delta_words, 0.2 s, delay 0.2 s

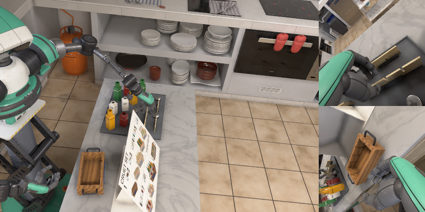R -362 1093 783, 30 7 95, 63 74 -26, 30, tips 15 24 125, 21 70 125, 4 69 125, -12 70 122, -28 72 109. L 26 1158 1266, 0 100 1, -100 0 8, 18, tips 15 -30 124, 24 -63 125, 6 -63 125, -10 -40 66, -21 -39 60. Base. Camera 1232, 6 66 75, 100 -9 0

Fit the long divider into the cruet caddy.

R right 0 open 1t500500500m500500500r500500500l500499500 L right 1 down 30 away 1 tipaway 0 open 1t500500500i500500500m500500500r500500500l500500500 B500500500
